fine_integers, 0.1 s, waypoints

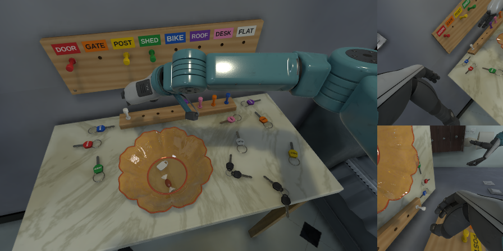R 597 21 165, 73 0 -69, -1 100 -1, 25, tips 15 27 124, 24 67 125, 6 67 126. L 451 400 240, -1 0 -100, -99 15 1, 96, tips 15 12 123, 21 -106 124, 4 -106 125. Base. Head -13 49. Camera 176 -17 503, 64 -14 -75, -22 -98 0
59727,2148,16521,-136,23280,-26,2519,1516,2681,12399,2391,6683,12507,609,6717,12552,45073,39968,24023,20466,-23806,-100,9600,1513,1199,12309,2121,-10566,12424,410,-10620,12530,0,0,0,-2193,8543

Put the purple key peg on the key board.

60096,-746,15338,-122,24198,-37,2453,1533,2677,12496,2388,6657,12505,605,6664,12504,45093,39952,24044,20564,-23738,-95,9600,1513,1199,12309,2121,-10566,12424,410,-10619,12530,-18,-58,-2,-2095,8552
